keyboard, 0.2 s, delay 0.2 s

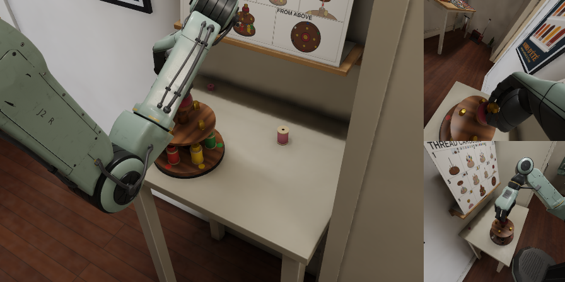R -121 590 778, 0 100 0, -67 0 74, 22, tips 19 36 148, 31 77 150, 8 76 149, -13 49 76. Camera 800, -5 70 71, 100 8 0

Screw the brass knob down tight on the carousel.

> a1 e18 x15 ring 0 1 -2
